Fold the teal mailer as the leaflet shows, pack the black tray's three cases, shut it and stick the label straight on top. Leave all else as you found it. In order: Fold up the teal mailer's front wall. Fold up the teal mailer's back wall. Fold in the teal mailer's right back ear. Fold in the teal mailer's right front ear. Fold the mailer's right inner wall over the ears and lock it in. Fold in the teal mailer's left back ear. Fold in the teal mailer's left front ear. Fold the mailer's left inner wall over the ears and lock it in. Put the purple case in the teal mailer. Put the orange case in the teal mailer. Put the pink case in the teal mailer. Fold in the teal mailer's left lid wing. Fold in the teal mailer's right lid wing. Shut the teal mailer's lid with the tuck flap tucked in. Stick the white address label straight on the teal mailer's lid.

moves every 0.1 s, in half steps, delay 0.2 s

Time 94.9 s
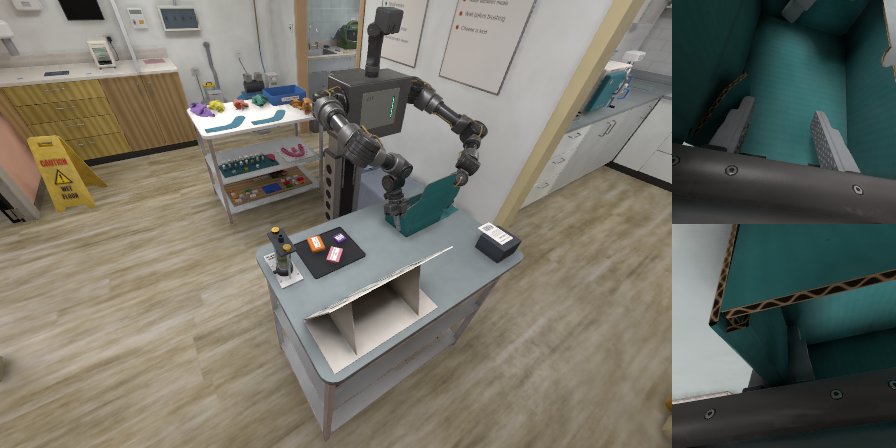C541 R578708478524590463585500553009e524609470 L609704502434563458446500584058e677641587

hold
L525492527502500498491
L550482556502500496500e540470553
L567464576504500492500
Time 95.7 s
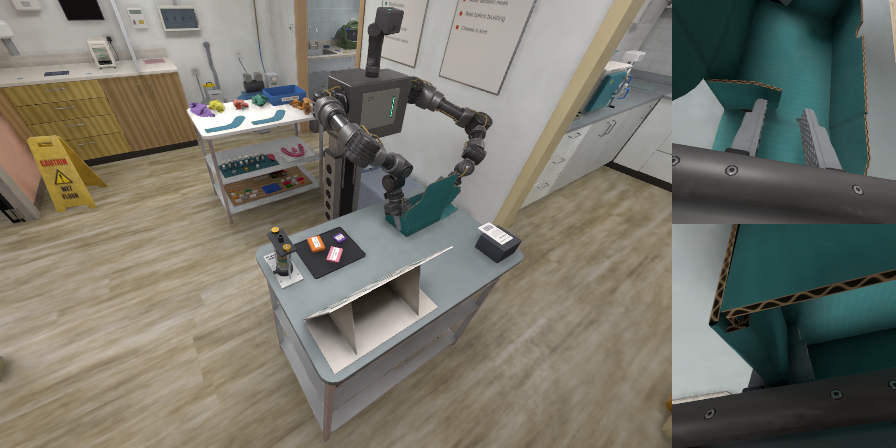C541 R578708479525589463584500554009e524609470 L621696517439568461446500584021e687631600

L469478593517500475500
L455496600515500477500
L455504590511502482500e502484496
L468530563508502490500
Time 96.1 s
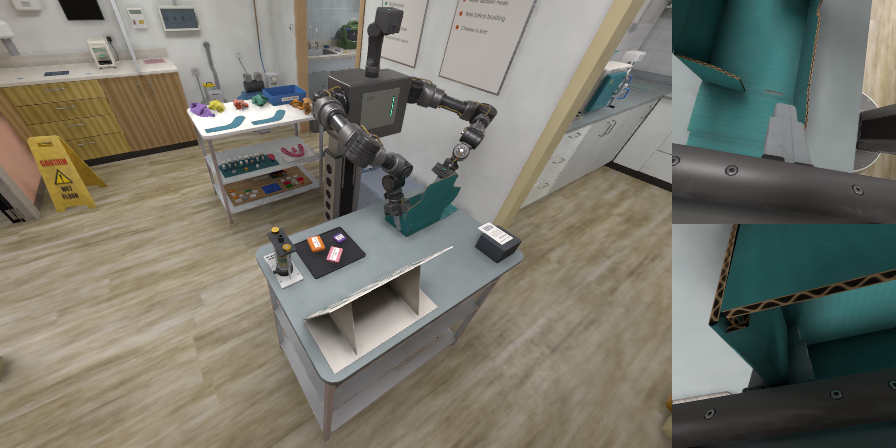C541 R578708479524590463584500554009e524609470 L618690533450580468446500584000e690624604

L483556533
L496566508502500500500
L506558490
L523538457
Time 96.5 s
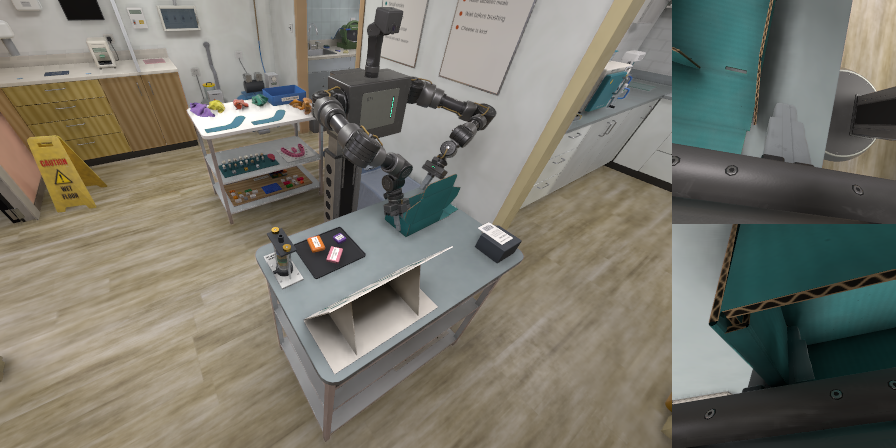C541 R578708479524590463584500554009e524609470 L613698541454584471447500585000e689628604

L532520425
L521508405
L491510402
L459508409e459506409
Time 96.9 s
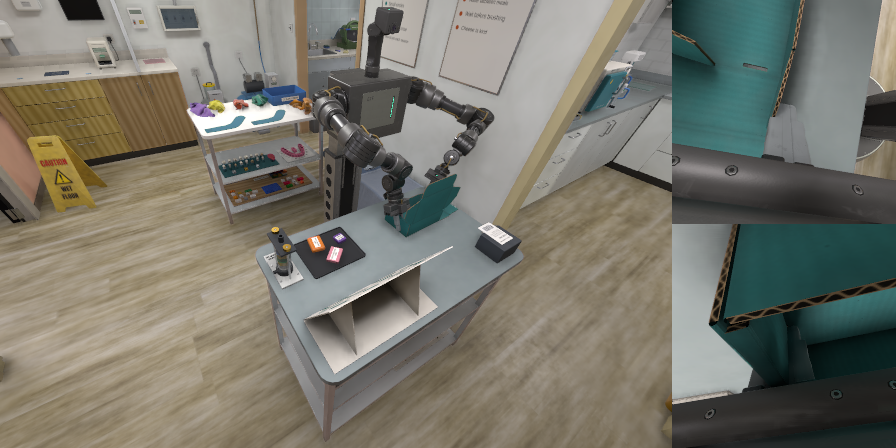C541 R577708478524589462584500554009e524609470 L618703531454584471447499585000e686630598

L441504424
L434500452
L435500476
L452500496
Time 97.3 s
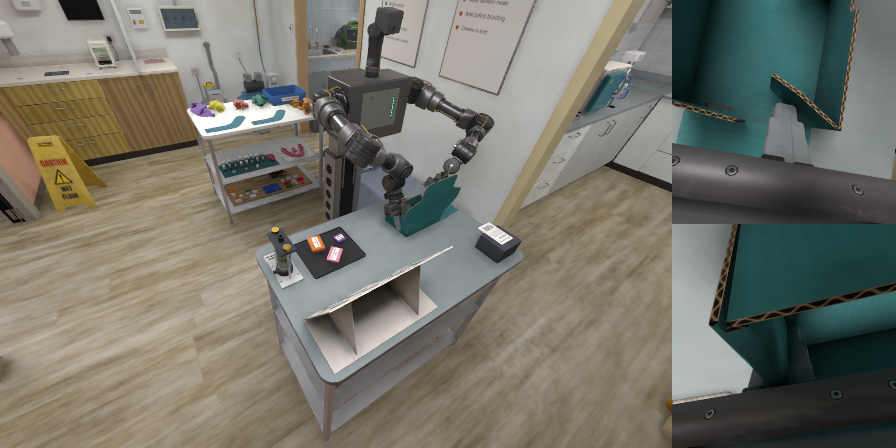C541 R578708478524590463584500554009e524609470 L609704516453584471447499585000e679632583

L470500503
L486500502
L492500502
hold
